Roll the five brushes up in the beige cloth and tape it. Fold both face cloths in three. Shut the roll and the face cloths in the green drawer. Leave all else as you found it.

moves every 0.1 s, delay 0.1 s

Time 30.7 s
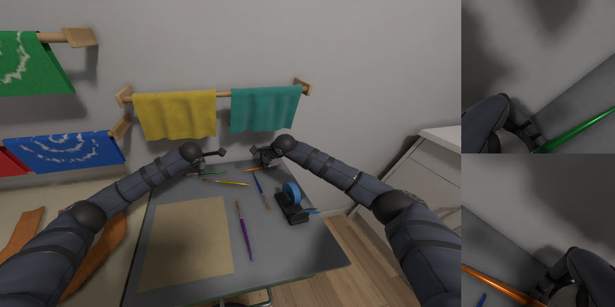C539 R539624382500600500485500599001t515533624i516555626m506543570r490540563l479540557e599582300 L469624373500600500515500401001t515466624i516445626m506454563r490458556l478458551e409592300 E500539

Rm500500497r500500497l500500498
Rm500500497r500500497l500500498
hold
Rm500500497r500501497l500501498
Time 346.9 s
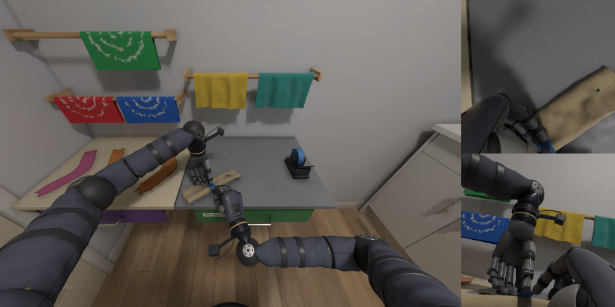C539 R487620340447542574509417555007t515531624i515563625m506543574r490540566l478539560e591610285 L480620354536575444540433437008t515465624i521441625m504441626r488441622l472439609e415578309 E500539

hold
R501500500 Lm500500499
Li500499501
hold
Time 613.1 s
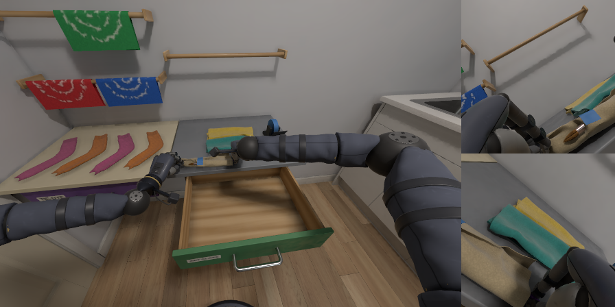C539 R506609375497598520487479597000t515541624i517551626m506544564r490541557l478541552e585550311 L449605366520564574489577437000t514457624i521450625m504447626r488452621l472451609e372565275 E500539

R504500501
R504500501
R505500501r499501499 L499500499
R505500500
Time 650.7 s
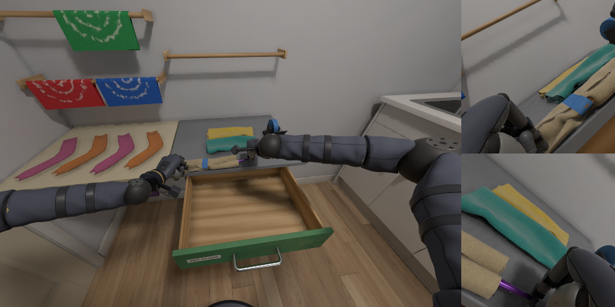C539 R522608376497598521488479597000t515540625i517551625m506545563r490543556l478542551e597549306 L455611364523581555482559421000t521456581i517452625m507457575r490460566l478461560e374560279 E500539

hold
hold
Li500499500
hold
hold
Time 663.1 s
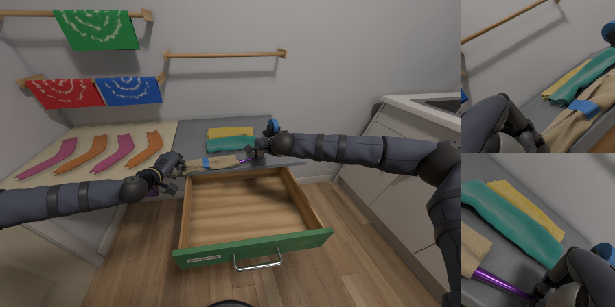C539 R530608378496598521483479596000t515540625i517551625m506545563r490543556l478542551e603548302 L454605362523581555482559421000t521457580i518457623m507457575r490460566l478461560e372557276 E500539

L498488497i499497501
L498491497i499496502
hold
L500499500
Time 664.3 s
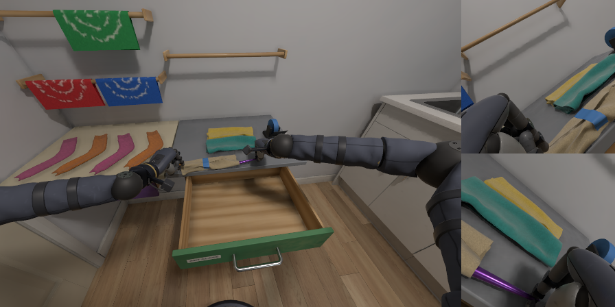C539 R530608376497598521487479597000t515540625i517551625m506545563r490543556l478542551e603549302 L453601361523581554482559421000t521456580i517454624m507457575r490460566l478461560e371555274 E500539

R500500495499504500500
R500501495499503500500
R500501495500503500500
R501501496500503500500
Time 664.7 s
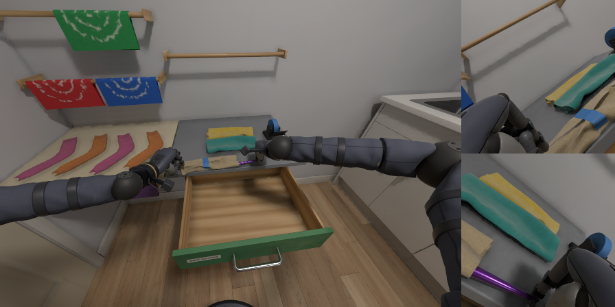C539 R530609374498598520493480598000t515540625i517551625m506545563r490543556l478542551e603549302 L453601361523581554482559421000t521456580i517454624m507457575r490460566l478461560e371555274 E500539

hold
hold
hold
R498500500
R497500499
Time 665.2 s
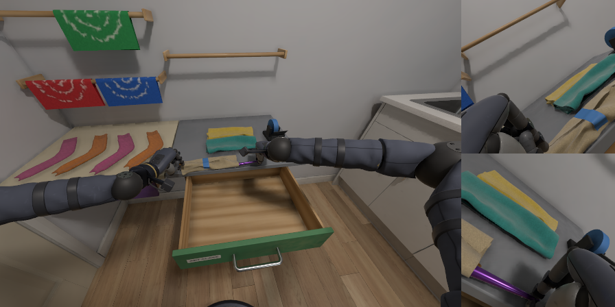C539 R531609373499598520495480598000t515540625i517551625m506545563r490543556l478542551e603549302 L453601361523581554482559421000t521456580i517454624m507457575r490460566l478461560e371555274 E500539

R496500499
R495500499
R494500499
R494500499
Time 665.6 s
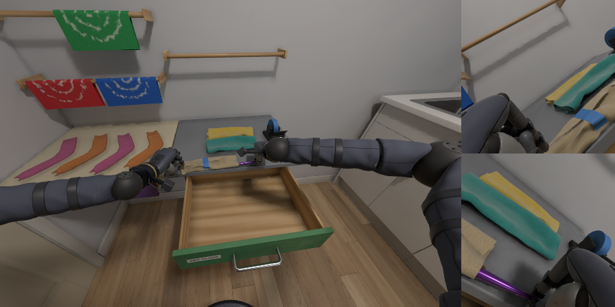C539 R528609373499598520495480598000t515540625i517551625m506545563r490543556l478542551e601549303 L453601361523581554482559421000t521456580i517454624m507457575r490460566l478461560e371555274 E500539

R495500500
R495500500
R495500499
R495500499
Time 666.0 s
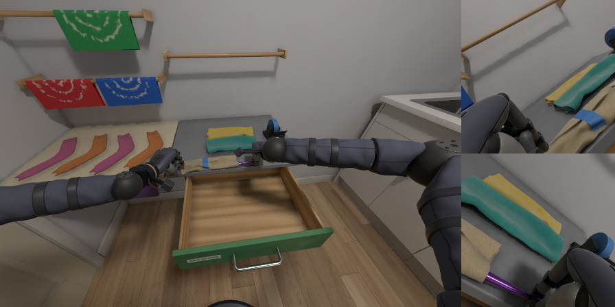C539 R526609373499598520495480598000t515540625i517551625m506545563r490543556l478542551e600550304 L453601361523581554482559421000t521456580i517454624m507457575r490460566l478461560e371555274 E500539

R495500499
R495500499
R495500499
R496500499
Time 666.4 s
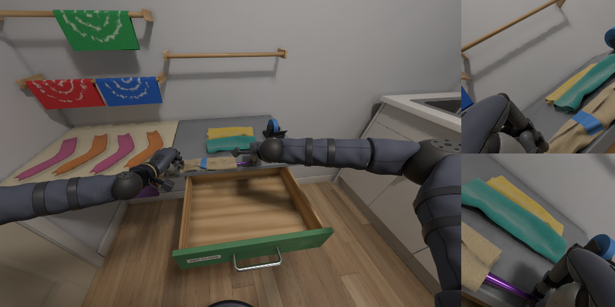C539 R524609372499598520495480598000t515540625i517551625m506545563r490543556l478542551e598550305 L453601361523581554482559421000t521456580i517454624m507457575r490460566l478461560e371555274 E500539

hold
hold
hold
hold
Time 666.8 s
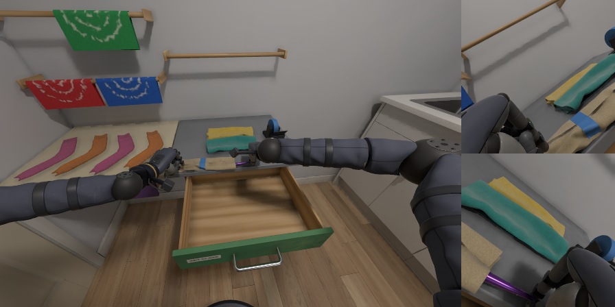C539 R523609372499598520495480598000t515540625i517551625m506545563r490543556l478542551e598550305 L453601361523581554482559421000t521456580i517454624m507457575r490460566l478461560e371555274 E500539

hold
hold
hold
hold
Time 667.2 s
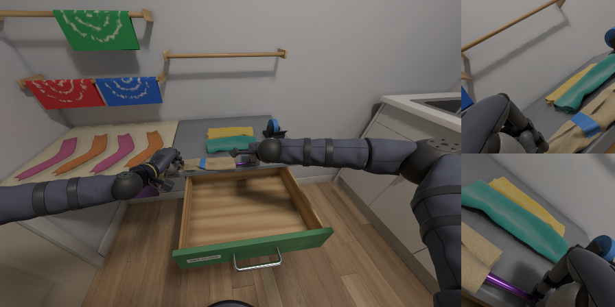C539 R523609372499598520495480598000t515540625i517551625m506545563r490543556l478542551e598550305 L453601361523581554482559421000t521456580i517454624m507457575r490460566l478461560e371555274 E500539

hold
hold
hold
hold
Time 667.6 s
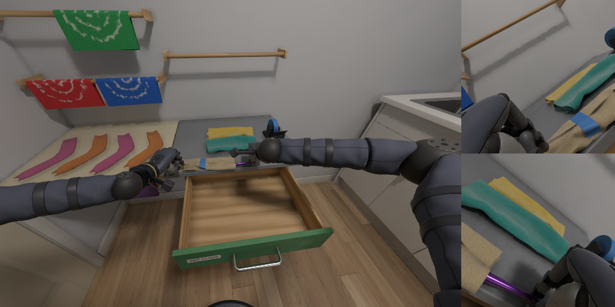C539 R523609372499598520495480598000t515540625i517551625m506545563r490543556l478542551e598550305 L453601361523581554482559421000t521456580i517454624m507457575r490460566l478461560e371555274 E500539

hold
hold
hold
hold
hold
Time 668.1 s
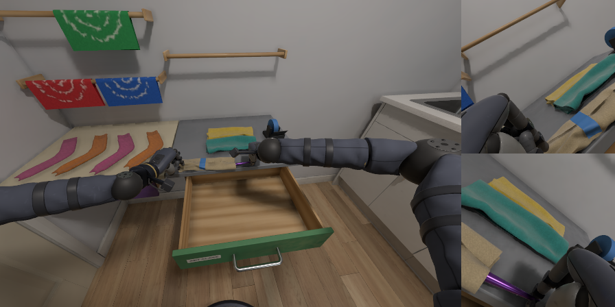C539 R523609372499598520495480598000t515540625i517551625m506545563r490543556l478542551e598550305 L453601361523581554482559421000t521456580i517454624m507457575r490460566l478461560e371555274 E500539

hold
hold
hold
hold
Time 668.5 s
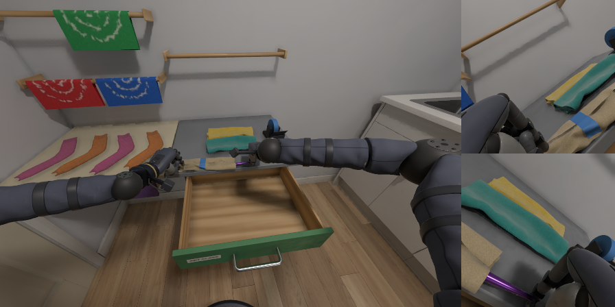C539 R523609372499598520495480598000t515540625i517551625m506545563r490543556l478542551e598550305 L453601361523581554482559421000t521456580i517454624m507457575r490460566l478461560e371555274 E500539

hold
hold
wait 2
R502500501500499500500
R503500502499499500500
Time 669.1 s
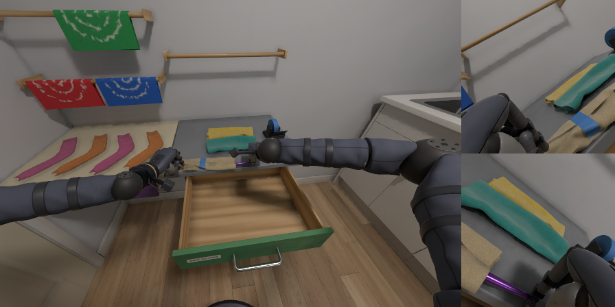C539 R523609372499598520494480598000t515540625i517551625m506545563r490543556l478542551e598550305 L453601361523581554482559421000t521456580i517454624m507457575r490460566l478461560e371555274 E500539

R504501502498499500500
R504501502499498500500
R505501501499498500500
R504501501
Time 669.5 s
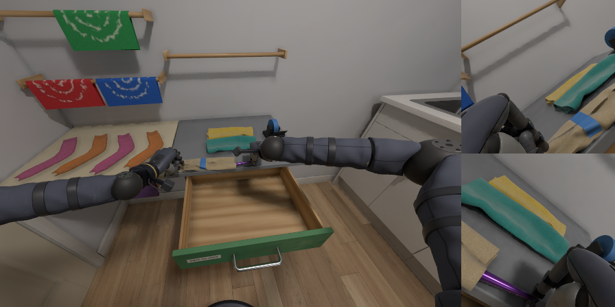C539 R525609373498598518492482598000t515540624i517551625m506545563r490543556l478542551e600550304 L453601361523581555482559421000t521456580i517454624m507457575r490460566l478461560e371555274 E500539

R503501501499499500500
R502501501
hold
hold
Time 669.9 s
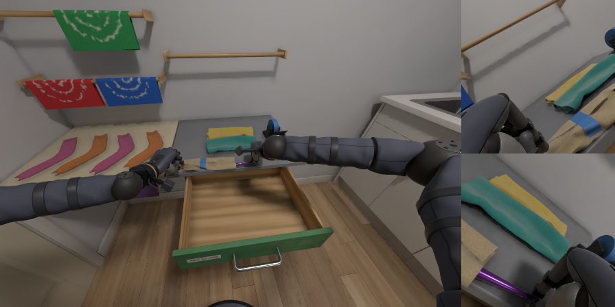C539 R526609373498598517491483598000t516540624i517551625m506545563r490543556l478542551e600550304 L453601361523581555482559421000t521456580i517454624m507457575r490460566l478461560e371555275 E500539

Rt501508497i501495498
Rt500501500i500499500
Rt500499500i500501500
Rt500498500i499503501
Rt500496500i499504501
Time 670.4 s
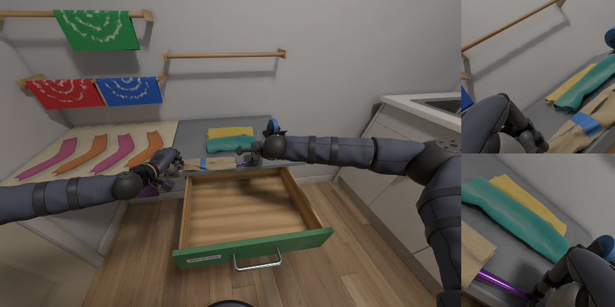C539 R526609374498598517491482598000t515539625i517552626m506545563r490543556l478542551e600550304 L453601361523581555482559421000t521456580i517454624m507457575r490460566l478461560e371555275 E500539

R500502500t500493500i498512501m500499502r500499502l500499501
Rt500488500i498514500m500499506r500499504l500499504
Rt500486500i499510500m500498507l500499503
Rt499487500m500500507r500499506l501499505
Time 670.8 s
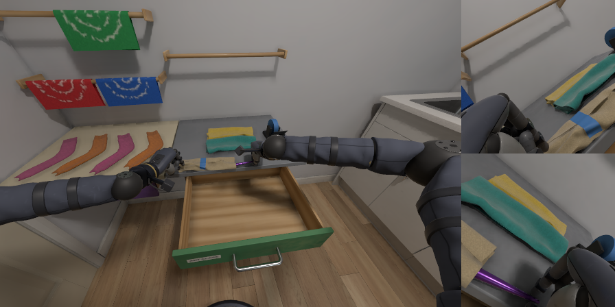C539 R526609374498598517491482598006t516533623i515564627m506543568r490542559l478540554e600550304 L453601361523581555482559421000t521456580i517454624m507457575r490460566l478461560e371555275 E500539

Rt499489501i500499499m500500505r500500504l501500503
Rt499494501m500500502r500501503l500500503
Rt500503501m500500502r500500502l500500502
Rt500507500
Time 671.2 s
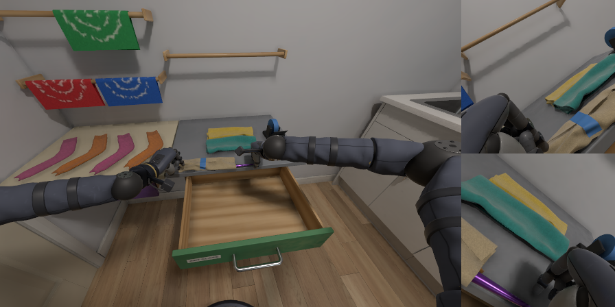C539 R526610373498598517491483598014t515524624i515564626m506543573r490542564l478540558e600550304 L453601361523581554482559421000t521456580i517454624m507457575r490460566l478461560e371555274 E500539

Rt500507500
R500499500t501506500r500499501l501500501
Rt501506500
Rt501505499r500499501l501499501
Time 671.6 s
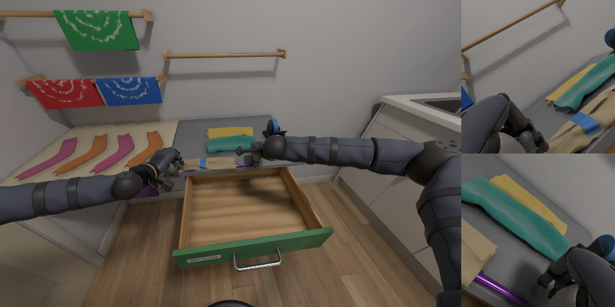C539 R526609373498598517491483598009t515530625i515563626m506543574r490540565l479540559e600550304 L453601361523581555482559421000t521456580i517454624m507457575r490460566l478461560e371555275 E500539

Rt501504499r500500501
hold
hold
R500497500
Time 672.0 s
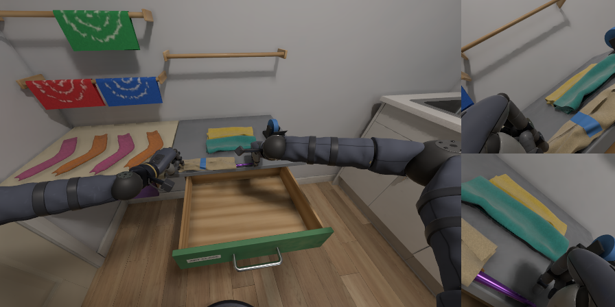C539 R526609373498598517491483598007t515531624i515563626m506543574r490540566l479539560e600550304 L453601361523581555482559421000t521456580i517454624m507457575r490460566l478461560e371555275 E500539

R499493500500499500500e499492500
R498489500
R497487500500498500500t500499500
R497488500t499498500
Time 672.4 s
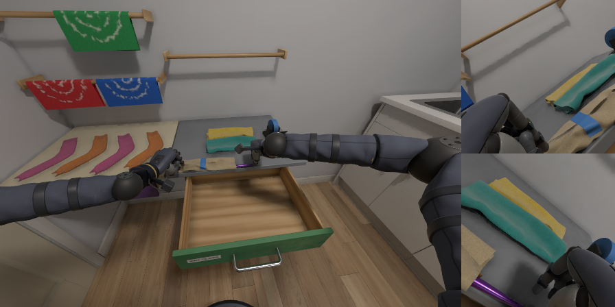C539 R525606373498598517489483598005t516533624i515563626m506543574r490540566l479539560e600547304 L453602361523581555482559421000t521456580i517454624m507457575r490460566l478461560e371555275 E500539

R499491500500499500500
R500495500500499500500
hold
R500499500
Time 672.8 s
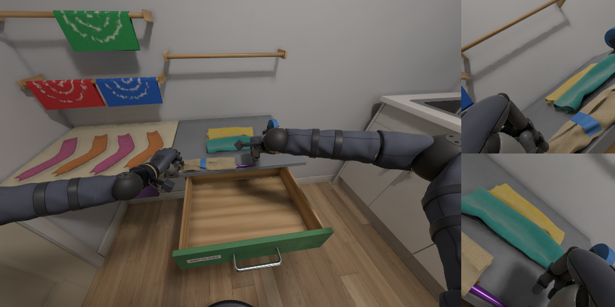C539 R525603373497599517488483598007t515531624i515563626m506543574r490540566l479539560e600546304 L453602361523581554482559421000t521456580i517454624m507457575r490460566l478461560e371555275 E500539

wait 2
Rt500495502i500506501m500500505
Rt500482503i499520502m499505522
Rt500470501i505529501m497527543
Rt501465498i505531498m497553543
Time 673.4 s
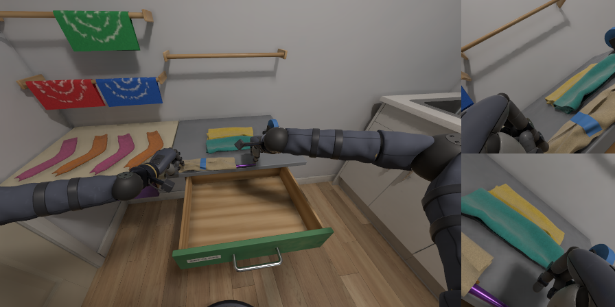C539 R525603373497598517488483598026t515520627i515577628m506545590r490540566l479539560e600546304 L453602361523581554482559421000t521456580i517454624m507457575r490460566l478461560e371555274 E500539

Rt500473496i506523496m501555526
Ri505513497m503533507
Rm503516500
hold
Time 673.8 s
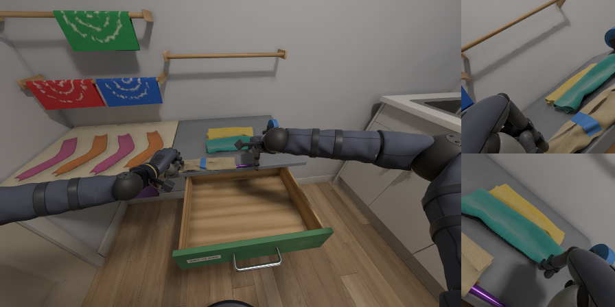C539 R525603373497598517488483598096t515489623i522604625m506601626r490540566l479539560e600546304 L453602361523581554482559421000t521456580i517454624m507457575r490460566l478461560e371555274 E500539

hold
Rt500508502i500497501m500497500
R499501499t500517502i500488501m500488500
hold
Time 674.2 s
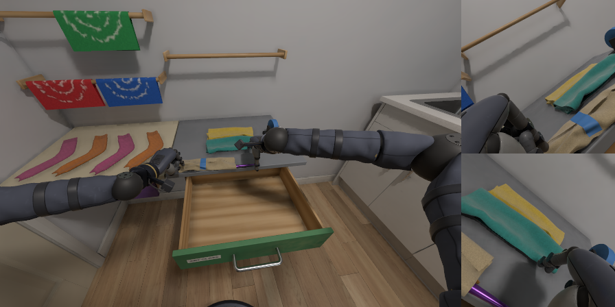C539 R525603373497598517488483598096t515492624i523604625m507604625r490540566l479539560e600546304 L453602361523581554482559421000t521456580i517454624m507457575r490460566l478461560e371555274 E500539

R499501498499500499500t500510500i500489500m500488500
R499502498t500508499i500489500m500488500
R499502498499499500500t500510500i500488500m500488500
R499502498t500512500i500489500m500488500
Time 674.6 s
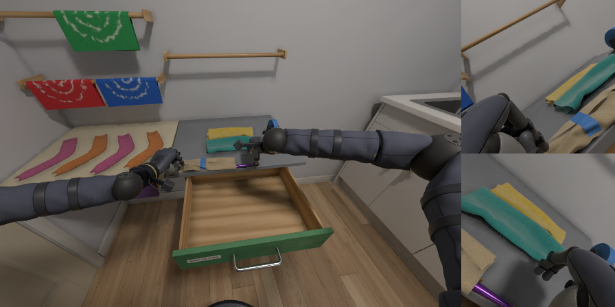C539 R524604373498599516488484598064t515508625i523587626m506587625r490540566l479539560e600546304 L453602361523581554482559421000t521456580i517454624m507457575r490460566l478461560e371555275 E500539

R499501499499500500500t500511500i500489500m500488500
R498501498t500509500i500488500m500488500
R498502498t500509500i500487500m500488500
R498502498499499500500t500509500i500494500m500494500
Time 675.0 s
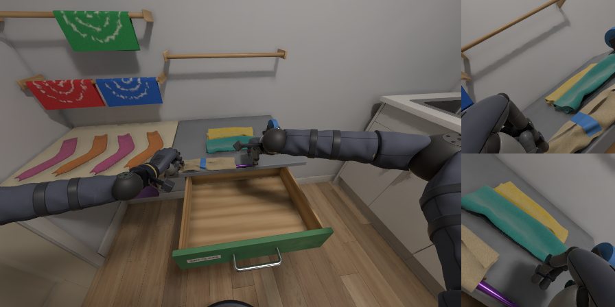C539 R524605372498599515487485598036t515521625i523572626m506572626r490540566l479539560e599546304 L453602361523581554482559421000t521456580i517454624m507457575r490460566l478461560e371555274 E500539

R499502498t500504500i500495500m500495500
R499502498499500500500m500499500
R498502498t501504499i500495499m500496499r500500499l500500499
R498502498499500500500t500502500i500499500m500499500r501500500l500501500
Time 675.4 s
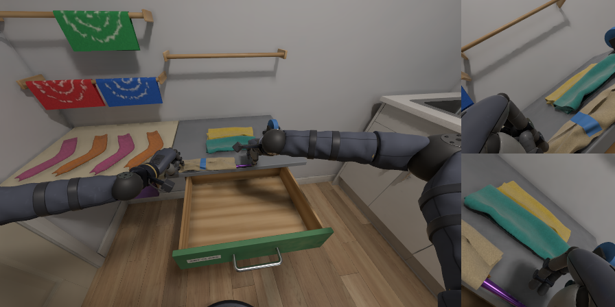C539 R523606371498599513487486598024t515527625i523565626m506566626r490540566l479539560e599547304 L453602361523581554482559421000t521456580i517454624m507457575r490460566l478461560e371555274 E500539

Rr501500500l500500501
R499502498r500500501l500500501
R499502498499499500500
R499501499
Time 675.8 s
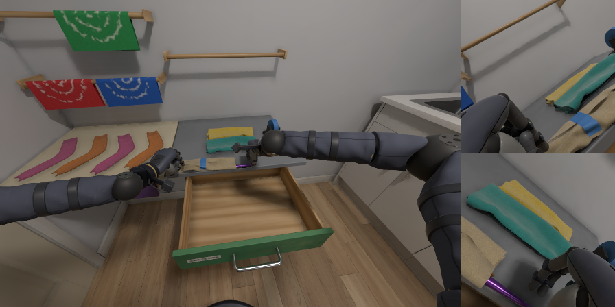C539 R522607370498599513486487598021t515528625i523564626m506565626r490540566l479539560e599547304 L453602361523581554482559421000t521456580i517454624m507457575r490460566l478461560e371555274 E500539

R499500500
hold
hold
hold
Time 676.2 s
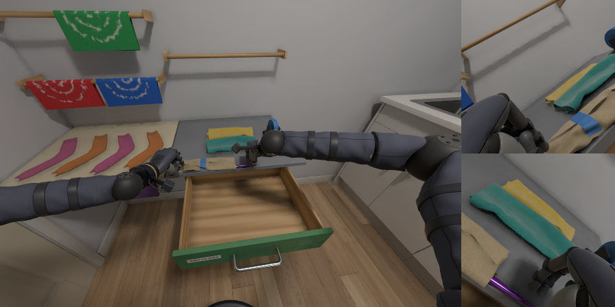C539 R522607370498599512486488598021t515528625i523564626m506565626r490540566l479539560e599547305 L453602361523581554482559421000t521456580i517454624m507457575r490460566l478461560e371555274 E500539

R501501500
hold
R500503499
R500504499
R500504500
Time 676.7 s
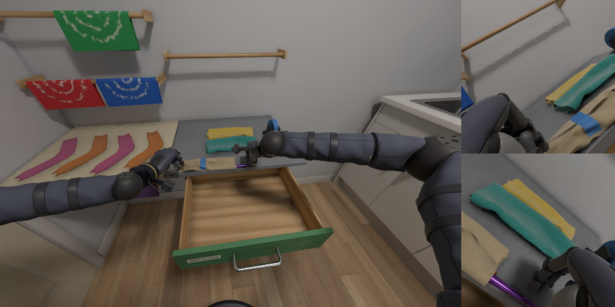C539 R522608370498599512486488598021t515528625i523564626m506565626r490540566l479539560e599548305 L453602361523581554482559421000t521456580i517454624m507457575r490460566l478461560e371555275 E500539

R500504500
R500505500
R500504500
R500503500
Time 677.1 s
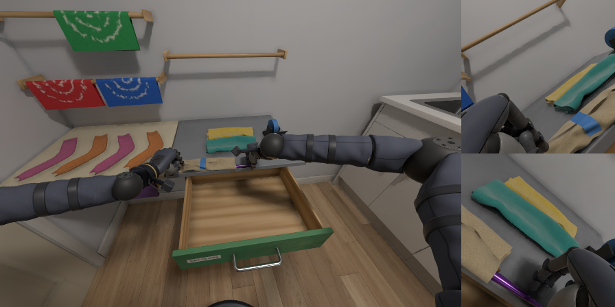C539 R522610370498599512486488598021t515528625i523564626m506565626r490540566l479539560e599549305 L453602361523581554482559421000t521456580i517454624m507457575r490460566l478461560e371555274 E500539

hold
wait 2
R500500500t500507500i500494500m500494500
hold
Rt500507500i500493500m500494500
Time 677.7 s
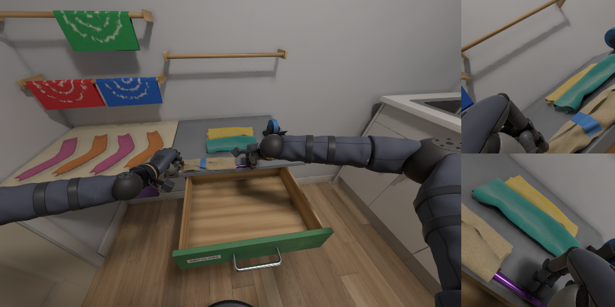C539 R522610370498599512486488598015t515532625i523561626m506562626r490540566l479539560e599549305 L453602361523581554482559421000t521456580i517454624m507457575r490460566l478461560e371555274 E500539

Rt500506500i500493500m500494500
Rt500506500i500493500m500494500
Rt500502499i500496499m500494499
Rt500506498i499495498m500497499r500500499l500500499
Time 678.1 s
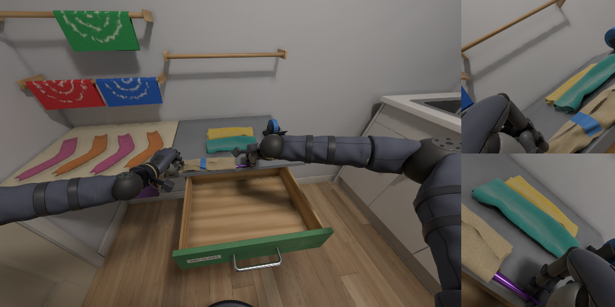C539 R522610370498599512486488598004t515537626i524555627m507555626r490540566l479539560e599549305 L453602361523581554482559421000t521456580i517454624m507457575r490460566l478461560e371555275 E500539

Rt501515495i498492497m499495497r500500498l500500498
Rt502523492i498490496m499493496r500500497l501500497
Rt503524490i497488495m499492495r500500497
Rt503522491r500500497l501501497
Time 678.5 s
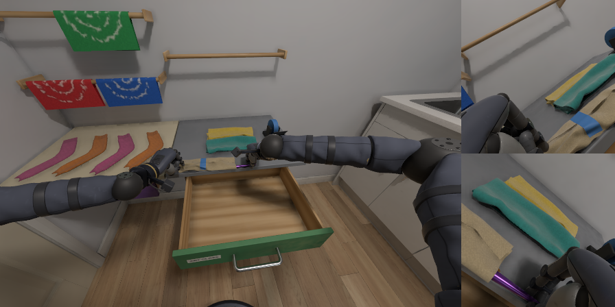C539 R522610370498599512486488598001t515538625i524554626m506554625r490540564l479539558e599549305 L453602361523581554482559421000t521456580i517454624m507457575r490460566l478461560e371555274 E500539

Rr500500497
Rm499491496r500500497l500500498
Rr500500497l500500498
hold
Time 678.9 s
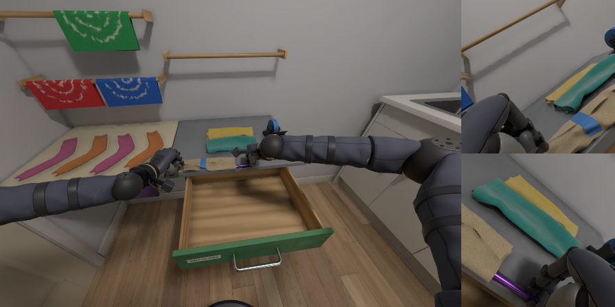C539 R522610370498599512486488598001t515539624i523555626m506554625r490540560l479540555e599549305 L453602361523581554482559421000t521456580i517454624m507457575r490460566l478461560e371555274 E500539

Rr500501497l500501498
R500498500
R501497500
R501496500500500501500i498487495r499501499l500501498
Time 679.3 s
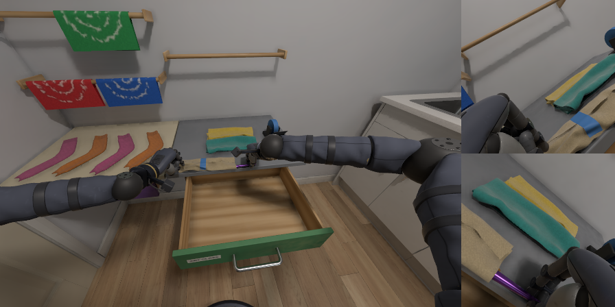C539 R522610370498599512486488598001t515539624i523555626m505554625r490541557l479541553e599549305 L453602361523581554482559421000t521456580i517454624m507457575r490460566l478461560e371555274 E500539

R501496501
R501496501
R501496501r500502499
R500497502500500501500
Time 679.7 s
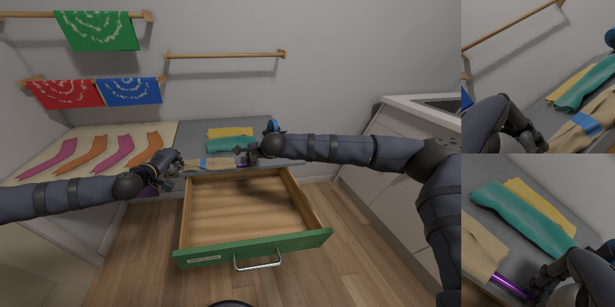C539 R523608370497599512486488598000t515539624i525555626m505554625r490542557l478542551e599548304 L453602361523581554482559421000t521456580i517454624m507457575r490460566l478461560e371555274 E500539

R500499503500501501500
R500500503e497495501
R499499503e496497502
R499499503500501500500e496498502
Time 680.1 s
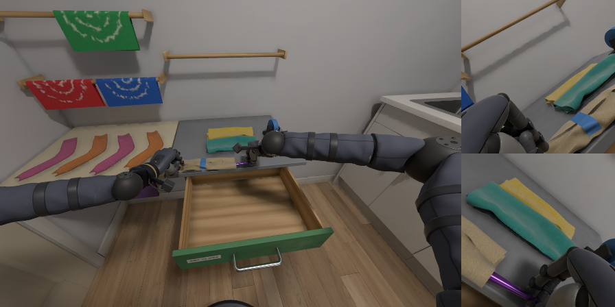C539 R523607372496599512487488598000t515539624i525554626m505555626r490543556l478542551e598547305 L453601361523581554482558421000t521456580i517454624m507457575r490460566l478461560e371555274 E500539

R500500502e498499501
R500500501e498500501
R500499501e500500500
Re500500500
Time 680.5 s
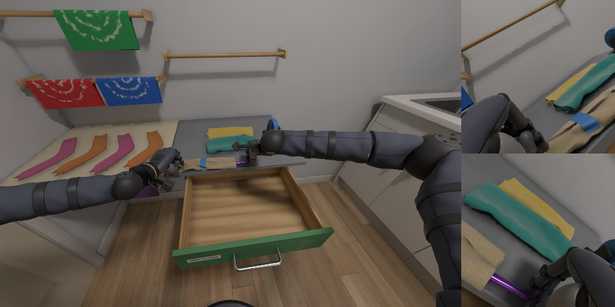C539 R522607372496599512488488598000t515539624i525554626m505555626r490543556l478542551e598547305 L453601361523581554482559421000t521456580i517454624m507457575r490460566l478461560e371555274 E500539

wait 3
R500500500500500501500
R501500500500500502500
R501500500499500502500t502520492i496486494m500490494
R500500499499499502500
